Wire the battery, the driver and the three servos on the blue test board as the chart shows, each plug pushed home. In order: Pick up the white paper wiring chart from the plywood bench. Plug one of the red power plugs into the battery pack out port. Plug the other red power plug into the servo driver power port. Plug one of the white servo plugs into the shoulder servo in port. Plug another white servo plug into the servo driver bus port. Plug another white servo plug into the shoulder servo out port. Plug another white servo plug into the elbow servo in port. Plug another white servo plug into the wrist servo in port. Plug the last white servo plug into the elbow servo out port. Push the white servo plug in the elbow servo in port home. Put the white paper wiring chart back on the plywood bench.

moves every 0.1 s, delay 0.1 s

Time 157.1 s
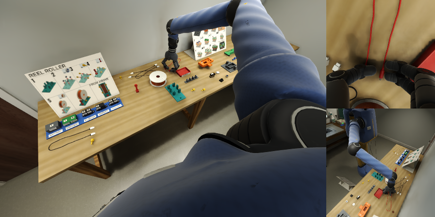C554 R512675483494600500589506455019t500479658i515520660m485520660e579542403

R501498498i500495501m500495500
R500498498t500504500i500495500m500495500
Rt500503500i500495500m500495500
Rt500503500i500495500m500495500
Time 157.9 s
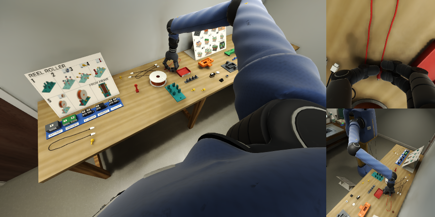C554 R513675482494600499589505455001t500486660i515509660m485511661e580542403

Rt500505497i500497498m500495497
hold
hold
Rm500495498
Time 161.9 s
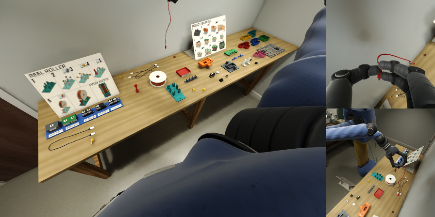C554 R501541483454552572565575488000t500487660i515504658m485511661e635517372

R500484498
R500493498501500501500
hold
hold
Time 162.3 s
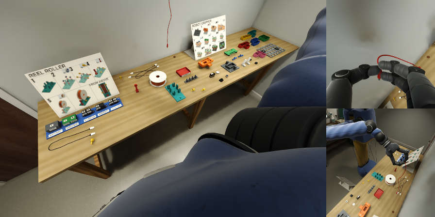C554 R501536483453549573564576490000t500487660i515504658m485511661e636516371

hold
hold
B496505501
B489513501
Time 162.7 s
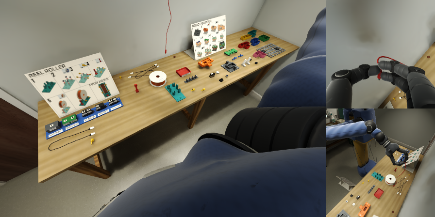C554 R501536483453549573564577490000t500487660i515504658m485511661e636517371

B481522500
B473531500
B467538501
R498497496 B463544501
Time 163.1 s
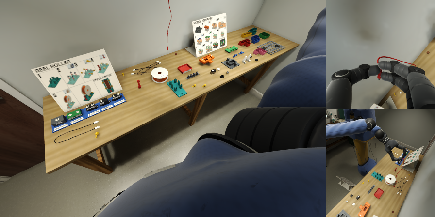C554 R501536482452549573564577490000t500487660i515504658m485511661e637516372

B460547500
B458549500
B458549501
B460546501
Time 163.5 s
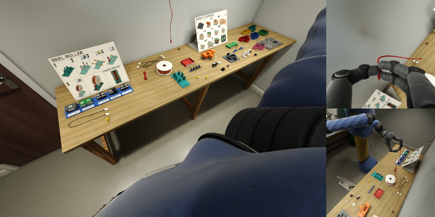C554 R501536483453549573564576490000t500487660i515504658m485511661e637516374

B463543501
B468537500
B475530500
B482521500
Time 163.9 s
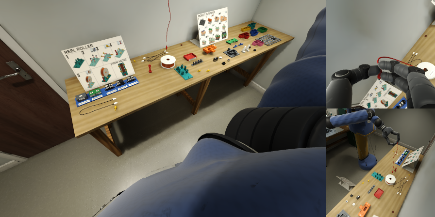C554 R501536484453549573564577490000t500487660i515504658m485511661e637517374

B490511500
hold
hold
hold
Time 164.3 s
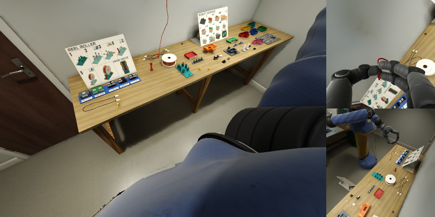C554 R502536484453549573564577490000t500487660i515504658m485511661e636517372

R498495494
hold
hold
hold
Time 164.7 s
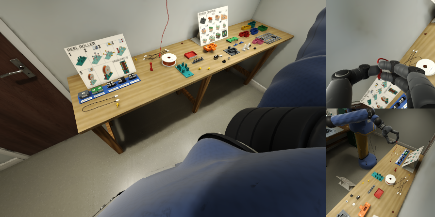C554 R501536483453549573564577490000t500487660i515504658m485511661e636517371

hold
hold
hold
hold
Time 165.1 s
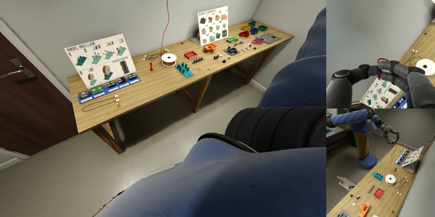C554 R501536483453549573564577490000t500487660i515504658m485511661e636517371

hold
hold
R490499488501500500500
R479500477503499499500
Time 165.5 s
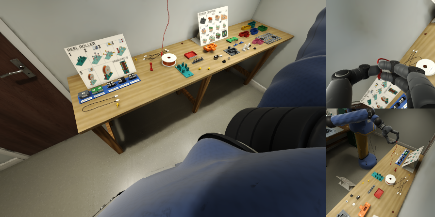C554 R501536483453549573564577490000t500488659i515504658m485510661e636517371

R465501465506498498500t500513492m500487494
R456502457509497497500t500509494i500497498m500490495e490493506
R453503453510496496500t500507495i500499499m500492496
R453502452510496496500
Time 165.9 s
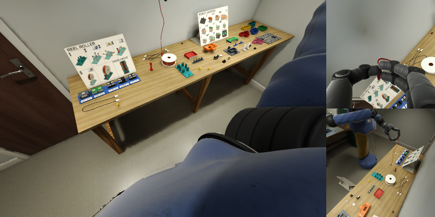C554 R486537467452543576566575500000t500488660i515504658m485510661e633514373

R453502452510497496500i500498499e477486513
R453503452509497496500e470482515
R453502452509497496500e464479516
R453503452509497495500e457475516
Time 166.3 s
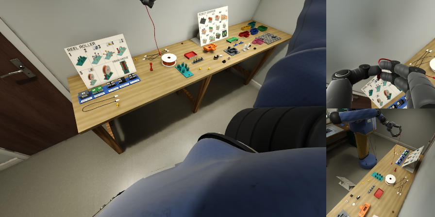C554 R466539447450534580570570514000t500488659i515505659m485510661e621507379

R452502452509497495500e448470516
R454504453509498495500t500509495i500496498m500491496e441475518
R459511458508498495500t500508495i500497498
R463519463507499495500
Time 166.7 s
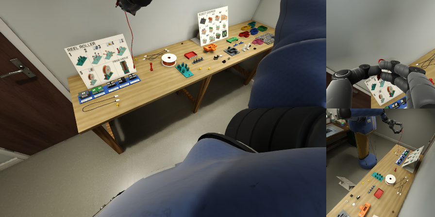C554 R447541427449526582574562526000t500488660i515505659m485510661e598493386

R472532471508499495500t500509494i500496498m500490495
R481549480508499495500t500508495i500497498m500491496e447508517
R491555489507499495500t500509494i500496498m500490495e459519517
R497553495507499495500t500508495i500497498m500491496e470525516
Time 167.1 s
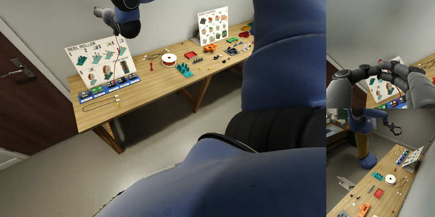C554 R437558417448521583577553535000t500488660i515505659m485510661e572490392

R499541497505499496500m500492496e481524512
R499526496503500498500
R498515495502500499500m500491496
R497512495502500498500m500492496
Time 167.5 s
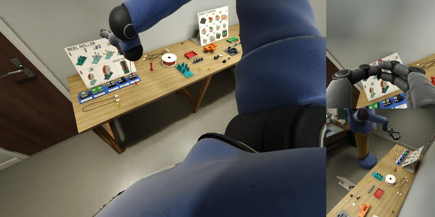C554 R437574417448518584579548539000t500488660i515505659m485510661e560497397

R496513495502500498500
R494513495502500499500e485511505
R494514495502500499500e486519507
R495514495502500498500e488527509
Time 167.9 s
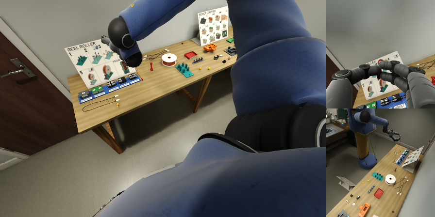C554 R435580417448516584580545541000t500488660i515505659m485510661e555502399

R497512495e491526508
R497507495502500499500e496520506
R496506494e505528507
R496506493e516548510
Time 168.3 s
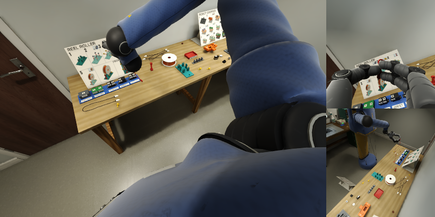C554 R434585416448516584580542542000t500488660i515505659m485510661e552516403

R497507494501500500500m500491496e522559511
R495510494502500499500t500510494i500496498m500490495e516552507
R488515490504500498500t500511493i500495497m500489494e503540504
R476524485505499497500t500512492i500494497m500488494e485525502
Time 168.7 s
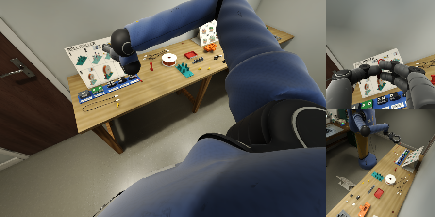C554 R432589417449516584581540542000t500488660i515505659m485510661e559536406

R465532482506499496500t500514491i500493496m500487493e464505501
R454536479507498495500t500514490i500492495m500486492e446500502
R448533479507498495500e434502500
R445534478507497494500t500514490e427509498
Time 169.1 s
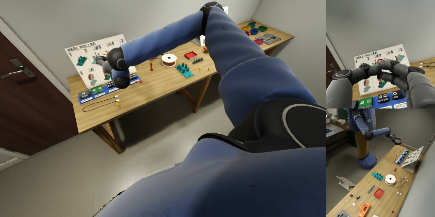C554 R417604412450512586584531545000t500488660i515504659m485510661e549551407

R445533480507498493500e429509494
R447534482506498493500e430510489
R448534483506499493500e431509486
R447534482506499493500e431506482
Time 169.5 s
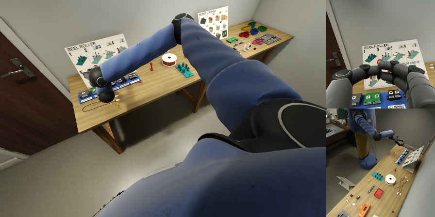C554 R394619405449509585585518549000t500488660i515503659m485510661e522560404

R447535483506499493500e430505478
R447535484505499493500e430502475
R449534486505499492500e431496471
R451536491504499492500e429486467
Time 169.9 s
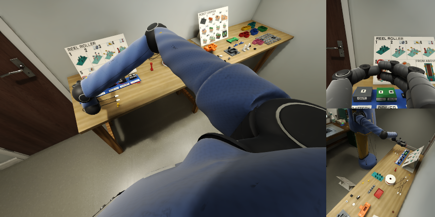C554 R371634399449506586586505551000t500488660i515503659m485510661e494565395

R456536498504499493500e433481464
R467531504502499495500
R480523508501499496500
R490514509
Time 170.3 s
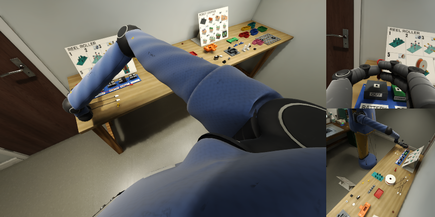C554 R355650399448505586585495552000t500488660i515503659m485510661e468562381

R495507505
R499501502
Rt500513491i500494496m500487493
R500499499t500509494i500497498m500490495
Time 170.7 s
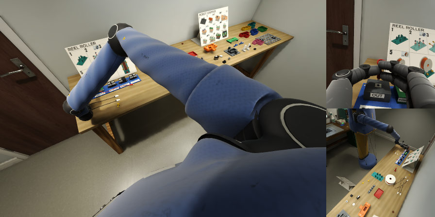C554 R353653401448506585585493552000t500488660i515503658m485510661e462559376

Rt500507495i500499499m500491496
hold
hold
hold
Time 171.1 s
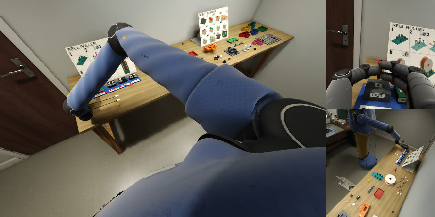C554 R353653401448506585585493552000t500488660i515505659m485510661e462558376

hold
R501499498
R502500498
hold
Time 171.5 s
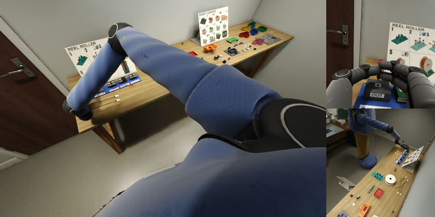C554 R353653401448506585585493552000t500488660i515505659m485510661e462558376

hold
hold
R500506499498499500500
R499512500497499500500
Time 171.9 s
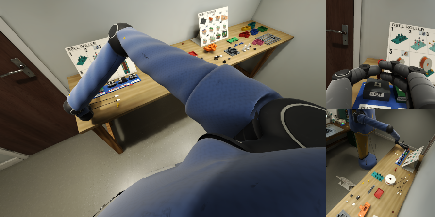C554 R353654401448506585585494552000t500488660i515505659m485510661e462559376

R499509499498499499500t500508495i500497498
Rt500510494i500496497m500490495
R500499499t500509495i500496498m500491496
Rt500508495i500497498m500492496
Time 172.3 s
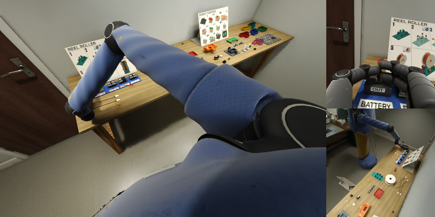C554 R353657401447509584584494554000t500488660i515505659m485510661e460557375

hold
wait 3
R500499500
R500500501
R500501501
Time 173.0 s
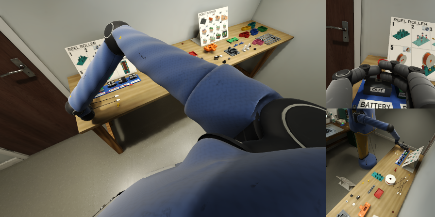C554 R353658402447509584584494554000t500488660i515505659m485510661e459556374

R500501500
R500501500
hold
R499501499
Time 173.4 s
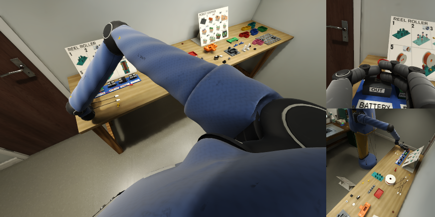C554 R353659403447509584584494554000t500488660i515505659m485510661e459556374

hold
R500502498
Rt500509494i500496498m500490495
R500502498t500510493i500495497
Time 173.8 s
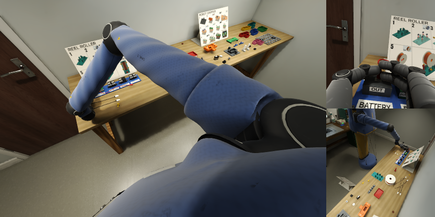C554 R353659403447509584584494553000t500488660i515505659m485510661e458556374

Rt500512492i500494497m500488494
Rt500513491i500493496m500487493
Rt500514491m500486493
Rt500515490i500492495m500486492
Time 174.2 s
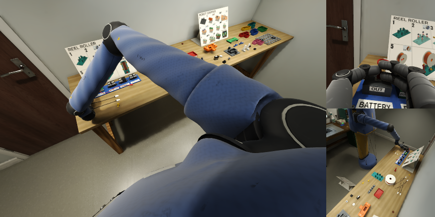C554 R353659403447509584584494553000t500488660i515504659m485510661e458557374

hold
hold
R500502498
R500504498
R500506497
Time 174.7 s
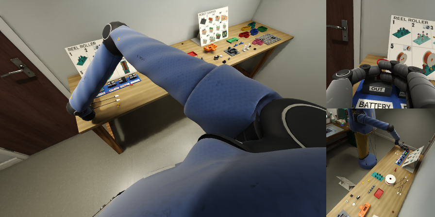C554 R353660403447509584584494553000t500489660i515504659m485510661e458557374

R500507497
R500507497
R500507498
hold
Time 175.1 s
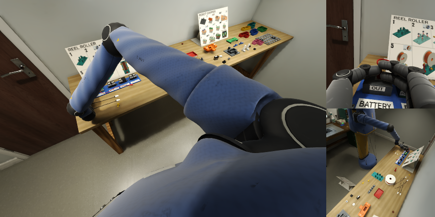C554 R352660403447508584584494553000t500489660i515504659m485510661e457557373

hold
hold
R501506497
R501507497
R501508497
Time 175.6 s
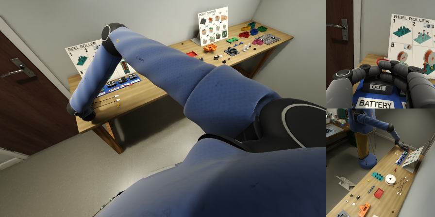C554 R352661403447509584584494553000t500489660i515504659m485510661e457558373

R501509497
hold
hold
R501505497
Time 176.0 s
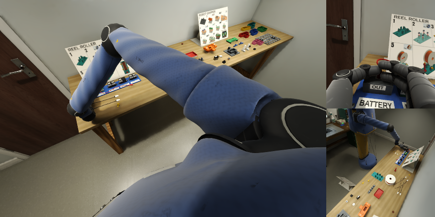C554 R352661403447509584584494553000t500489660i515503659m485510661e456558373

R501501497t500514490
Rt500509492i500498497m500491494
R501501497t500499497i500508500m500501497
Rt500492500i500514501m500508499
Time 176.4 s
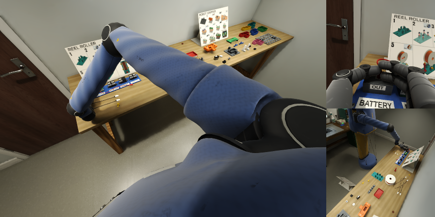C554 R353661403447509584584494553000t500488660i515504659m485510661e457557373

R501501497t500491500i500514501m500509499
Rt500492500m500508500
Rt500497500i500504501
Rm500501501
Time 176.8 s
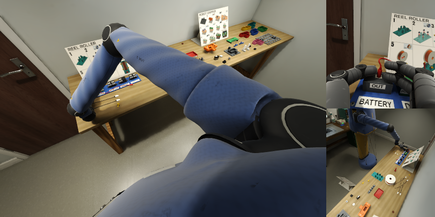C554 R353661403447509584584494553017t500479659i515518659m485519659e458558373

Rt500501500
hold
Rm500499500
hold
